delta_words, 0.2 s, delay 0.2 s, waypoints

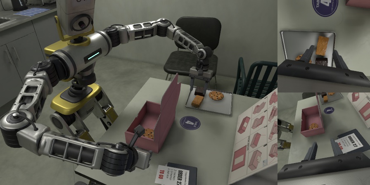R -21 591 486, 32 67 67, 91 0 -42, 45. L 287 684 966, -9 98 -15, -84 1 54, 62. Base. Camera 1521, -3 58 82, 100 6 0

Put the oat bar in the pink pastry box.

R right 0 L right 6 down 2 near 2 ccw 1 close 6 B501500500
